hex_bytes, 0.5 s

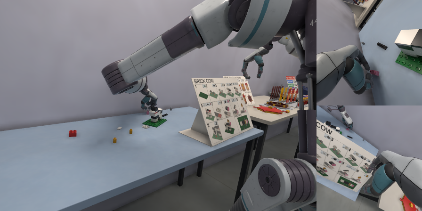R 582 56 1186, 15 98 -16, -64 22 74, 45, tips 21 26 153, 30 90 155, 5 91 154. L -46 360 1325, -19 95 23, -75 0 -66, 3, tips 24 -39 132, 27 -71 134, 9 -54 91. Base. Camera 394, 2 24 97, 100 -9 0

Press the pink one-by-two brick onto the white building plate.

800800800800800800A008008008008008008008008008008247FD880800800800FA97FF7CE7FD8017F67FF7F38027FC800800800
